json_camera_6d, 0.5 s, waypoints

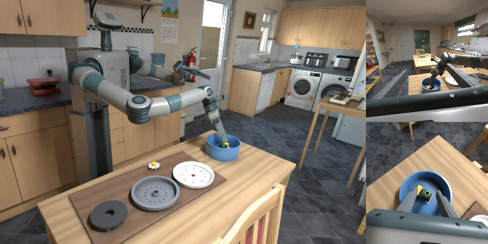R 216 79 1128, 43 86 29, -12 37 -92, 60. L 103 -270 1294, 50 42 -76, -84 3 -54, 128. Base. Camera 583, 6 -92 -38
{"right": {"position": [0.216, 0.079, 1.128], "rotation": [0.897, -0.360, -0.256, -0.115, 0.369, -0.922], "gripper": 0.060}, "left": {"position": [0.103, -0.270, 1.294], "rotation": [0.206, -0.907, -0.366, -0.842, 0.027, -0.540], "gripper": 0.128}, "base": [0.000, 0.000, 0.000]}

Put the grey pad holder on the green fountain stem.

{"right": {"position": [0.160, 0.043, 1.049], "rotation": [0.872, -0.315, -0.374, -0.259, 0.349, -0.900], "gripper": 0.060}, "left": {"position": [0.103, -0.271, 1.294], "rotation": [0.205, -0.908, -0.367, -0.842, 0.028, -0.539], "gripper": 0.128}, "base": [0.000, 0.000, 0.000]}
